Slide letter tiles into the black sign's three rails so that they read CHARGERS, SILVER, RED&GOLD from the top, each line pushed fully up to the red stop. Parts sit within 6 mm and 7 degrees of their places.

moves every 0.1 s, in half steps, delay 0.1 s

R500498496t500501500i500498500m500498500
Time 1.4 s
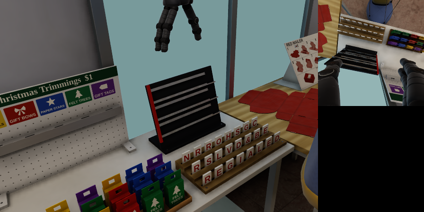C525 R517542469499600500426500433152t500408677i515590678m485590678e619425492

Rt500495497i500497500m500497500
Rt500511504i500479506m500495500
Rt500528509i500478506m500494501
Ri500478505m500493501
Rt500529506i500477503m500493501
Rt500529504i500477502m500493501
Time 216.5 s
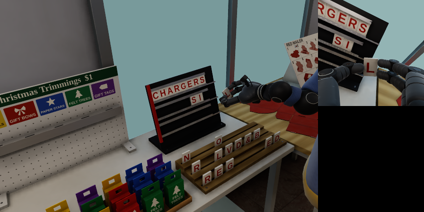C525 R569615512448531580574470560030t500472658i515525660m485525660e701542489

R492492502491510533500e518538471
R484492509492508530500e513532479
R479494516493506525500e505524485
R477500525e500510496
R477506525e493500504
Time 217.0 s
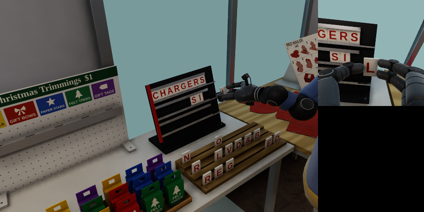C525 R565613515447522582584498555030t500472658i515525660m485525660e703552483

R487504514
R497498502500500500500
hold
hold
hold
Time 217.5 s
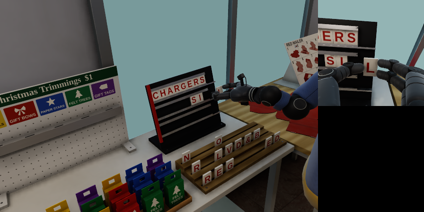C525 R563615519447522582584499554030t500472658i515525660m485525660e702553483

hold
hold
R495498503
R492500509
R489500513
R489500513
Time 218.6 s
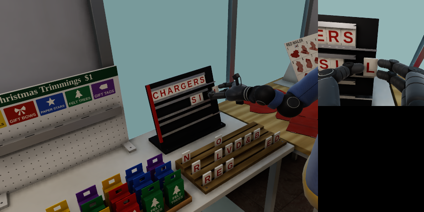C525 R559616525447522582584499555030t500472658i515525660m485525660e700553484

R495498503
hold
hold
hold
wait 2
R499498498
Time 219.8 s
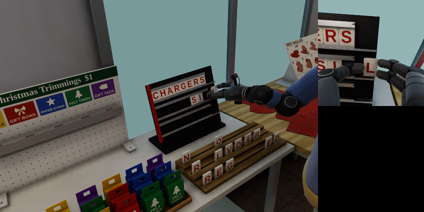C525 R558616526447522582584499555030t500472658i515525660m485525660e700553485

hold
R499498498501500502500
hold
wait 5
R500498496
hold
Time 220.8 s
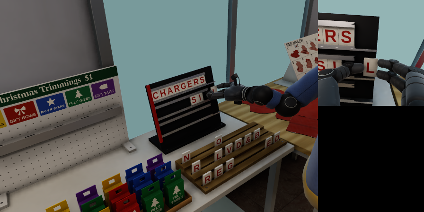C525 R558617526446521582584500555030t500472658i515525660m485524660e700553485

hold
R499498498
R501500497
hold
hold
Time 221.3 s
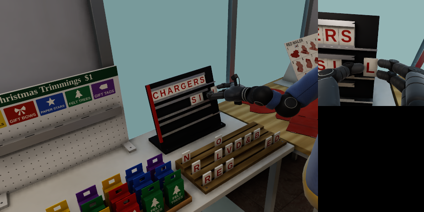C525 R558617526446521582584500555030t500472658i515525660m485524660e700553485

hold
hold
hold
R498498497
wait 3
Rt500502500i500499500m500499500
R501498497t500500501i500499500m500499500
Rt500498500i500502500m500501500
Rt500497500i500503500m500503500
Rt500496500i500505500m500505500
Rm500504500
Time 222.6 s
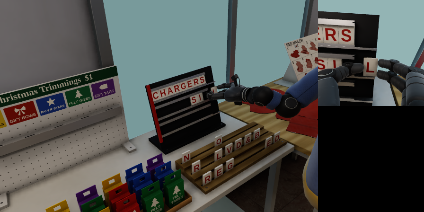C525 R558617526446521582584500555033t500470659i515526660m485526660e700553484

Rt500498500m500503500
hold
hold
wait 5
R502496492
R505492485
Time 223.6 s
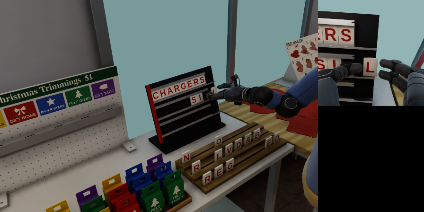C525 R558617526446521582584500555040t500468659i515530660m485530660e700553484

R512484481499500498500
R518476478496500498500
R519464477490500494500
R522456478485500490500
R526448478480500486500
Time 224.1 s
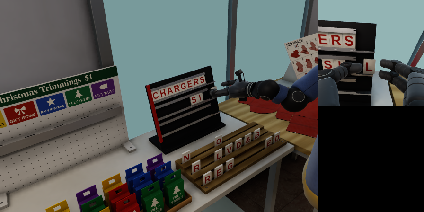C525 R562611522447528580584500555040t500468659i515530660m485530660e704549484

R525446476478500485500
R522452478481500488500
R518464483485500490500
R510480490
hold
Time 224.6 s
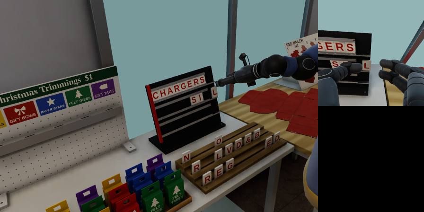C525 R568601517452545575584500554040t500468659i515530660m485530660e716529484

hold
hold
hold
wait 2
Rt500513504i500492504m500496504
Rt500509508m500505505
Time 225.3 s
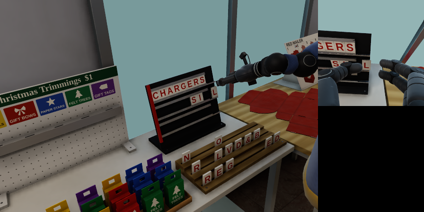C525 R568601517452546575584500554040t500468659i515530660m485530660e718527483

Rt500510506i500492503m500507504
Rt500514502i500492503m500509504
Rt500517499i500492503m500507504
Rt500517498i500492502m500506504
Rt500511499i500491502m500506504
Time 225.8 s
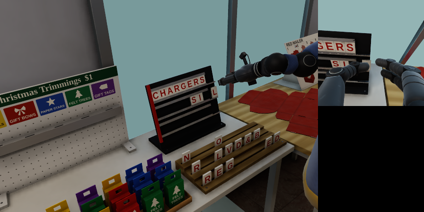C525 R568601517452546575584500554019t500487665i515519666m485538667e718527483

Ri500492502m500506503
Rt500502501i500495503m500506503
Ri500500504m500506503
Rt500500501i500502504m500506503
Rt500500502i500504505m500506503
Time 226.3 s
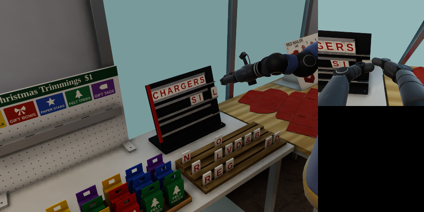C525 R568601517452546575584500554009t500497666i515511671m485547672e718527483

Rt500497505i500505504m500505503
Rt500492509i500505504m500506502
Rt500491508m500507502
Rt500494505m500507502
Rm500506502
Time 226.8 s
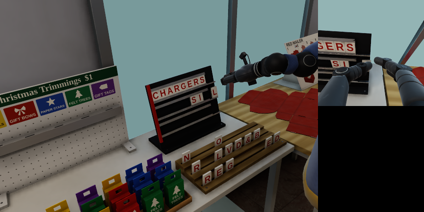C525 R568601517452546575584500554024t500490675i515518677m485557677e718527483

Rm500503501
hold
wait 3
R500500488504490486500
R500504479506482474500
R499504475508480470500
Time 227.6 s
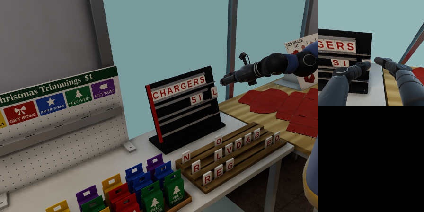C525 R568601516451547574582496557030t500488676i515518678m485562678e718526483

R498504476508480470500
R499504478507478473500
R499504478507478473500e505474501
R499504478508478470500e503474505
R499506478506478471500
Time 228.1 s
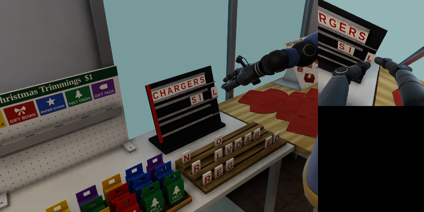C525 R568603511452555568565470570030t500488676i515518678m485562678e719521484

R499506478507476473500
R500504477507476473500
R499504478506476474500
R497504479506474474500
R497504479507474473500
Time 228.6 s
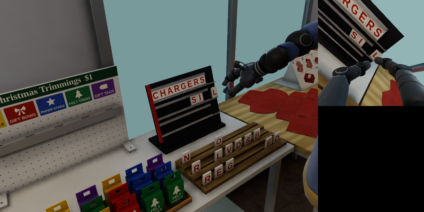C525 R568605505453562562538451578030t500488676i515518678m485562678e718519485

R498504480507474473500
R497504479507474475500
R497504479507474475500
R497506479507474475500
R497504479507474475500
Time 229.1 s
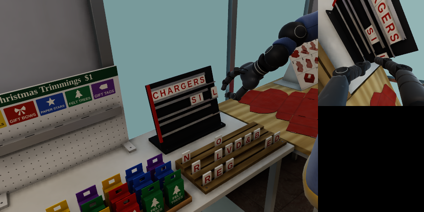C525 R567608500454569555504439579030t500488676i515518678m485562678e714518488

R497504479507472475500
R497504479506472478500
R495504480506472478500
R495504480506470478500e485492511
R494504478506470478500
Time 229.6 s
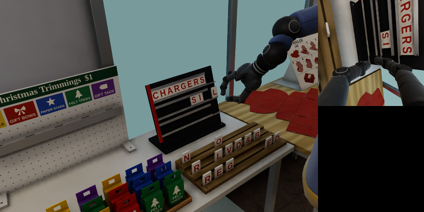C525 R567610495456576548470437572030t500488676i515518678m485562678e709519491

R494502478507470480500
R496504477505470481500
R497506479505470481500
R495504480505470481500
R494504478505468481500
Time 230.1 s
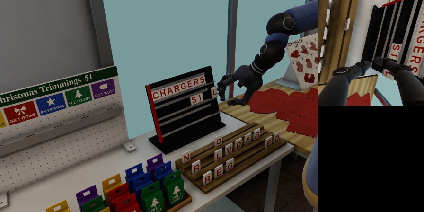C525 R566612490458581540440442555030t500488676i515518678m485562678e704519494

R494504478506468483500
R495504480504468484500
R495504480504468484500
R494506478504468484500
R493506476504468484500e485496511
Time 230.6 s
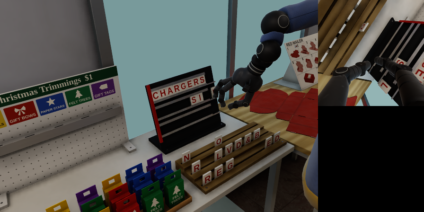C525 R564614484461586532418451529030t500488676i515518678m485562678e699520496

R494504478505466485500
R494504478504466486500
R495506475504466486500
R494506478505466488500
R494506478503466489500
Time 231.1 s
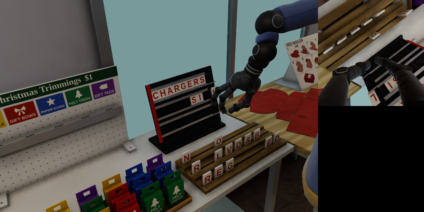C525 R563617479464590524407463499030t500488676i515518678m485562678e693520499

R494506478503466489500
R494506478503466489500
R493506476503464489500
R493506476501464490500e487498505
R496506477502466492500e489494504
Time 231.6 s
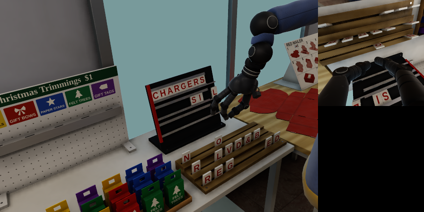C525 R562619473467593515410473467030t500488676i515518678m485562678e688522500

R496506477502464492500e490500503
R495506475502464492500e490506503
R493506476500464493500e490504503
R496508477501464495500
R497508479501468495500
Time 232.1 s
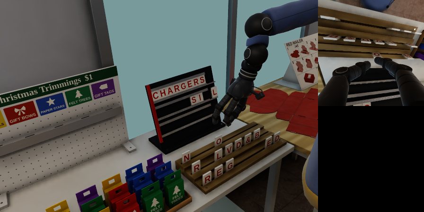C525 R560622467471595506425481437030t500488676i515518678m485562678e683522502

R496504486501480497500
hold
hold
R498502489499486498500
R495508480500470496500
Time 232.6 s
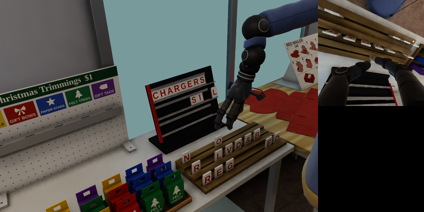C525 R560624464472596502435483426030t500488676i515518678m485562678e681523503

R496512477500464496500
R497512479501462497500
R498512480501464497500
R498514480499464498500e492502502
R497516483499464498500e492504502
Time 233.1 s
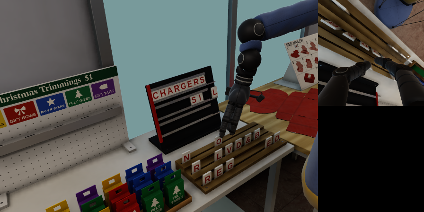C525 R559627459476597493462485409030t500488676i515518678m485562678e677525504

R497518483497466499500e494506501
R497522488498478501500
R498526489500490500500
R502518492
R500504496
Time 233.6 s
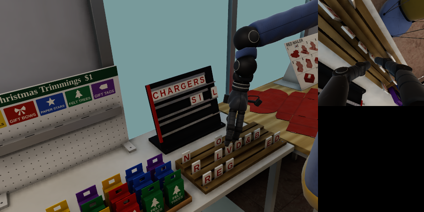C525 R558634456479597487485483402030t500488676i515518678m485562678e674527504

hold
hold
hold
R499510498
R499524498503500501500
R499528498
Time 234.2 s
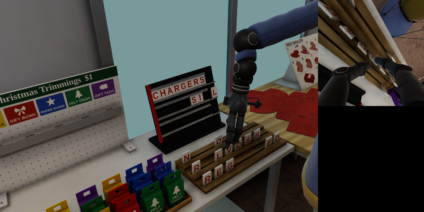C525 R558636456480597487486484402030t500488676i515518678m485562678e674528504

R501522497
R502516496
R503510494
R501504495
hold
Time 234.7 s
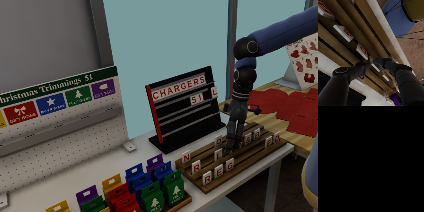C525 R559642455479597488486485402030t500488676i515518678m485562678e674532503

hold
Rt500504498i500488497
hold
Ri500490498
Rt500504499i500492498
Rt500506498i500488497
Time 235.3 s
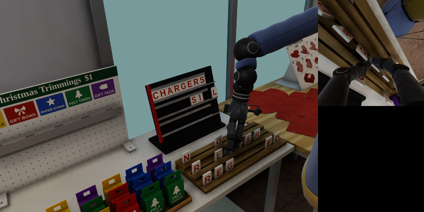C525 R559642455479597488486485402024t500490675i515511676m485562678e674532503

Rt500508497i500485495
Rt500509496i500484494
Rt500510495i500483491
Rt500511495
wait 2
R501474497
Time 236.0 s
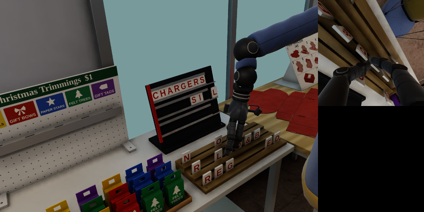C525 R559642455479597488486484402022t500490675i515508677m485562678e674532503

R501448497
R502424503497500499500
R506412518495502499500e525450504
R515420549493502500500e546446496
R525444580490502499500e563450489
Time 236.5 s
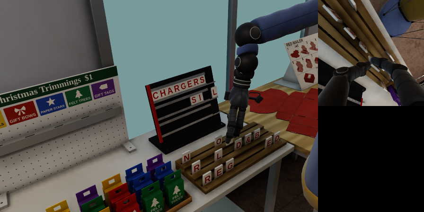C525 R559627457479597486485483403022t500490675i515508677m485562678e677524504

R531460598488502500500
R531468602487502501500
R532474599488502500500
R530474600490502499500
R531474602490502499500
